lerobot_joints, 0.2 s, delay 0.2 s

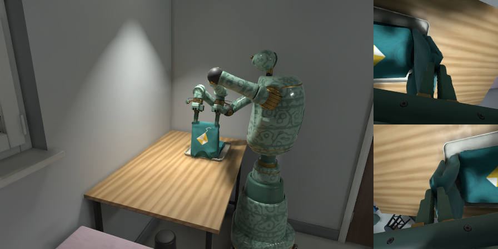R joints 56 -11 -31 80 156 148 -5, 499 60 249, 2 34 -94, -9 -94 -34, 7. L joints 118 8 -116 113 134 -98 122, 354 71 250, 4 35 -94, 9 93 35, 7. Torso joints 367. Base. Camera 162 1559 704, 25 -92 -30, -96 -26 2
{"right_j1.pos": 55.6, "right_j2.pos": -11.5, "right_j3.pos": -30.6, "right_j4.pos": 80.4, "right_j5.pos": 155.8, "right_j6.pos": 147.6, "right_j7.pos": -5.4, "right_grip.pos": 7, "left_j1.pos": 118.5, "left_j2.pos": 7.7, "left_j3.pos": -115.7, "left_j4.pos": 113.4, "left_j5.pos": 134.3, "left_j6.pos": -98.4, "left_j7.pos": 121.6, "left_grip.pos": 7, "t1.pos": 366.7, "forward.pos": 0.0, "left.pos": 0.0, "turn_left.pos": 0.0}

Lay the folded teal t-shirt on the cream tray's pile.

{"right_j1.pos": 53.8, "right_j2.pos": -7.2, "right_j3.pos": -31.1, "right_j4.pos": 84.3, "right_j5.pos": 156.5, "right_j6.pos": 149.5, "right_j7.pos": -7.1, "right_grip.pos": 7, "left_j1.pos": 115.6, "left_j2.pos": 4.5, "left_j3.pos": -114.1, "left_j4.pos": 110.2, "left_j5.pos": 133.2, "left_j6.pos": -97.9, "left_j7.pos": 122.7, "left_grip.pos": 6, "t1.pos": 367.5, "forward.pos": 0.0, "left.pos": -0.2, "turn_left.pos": 0.0}
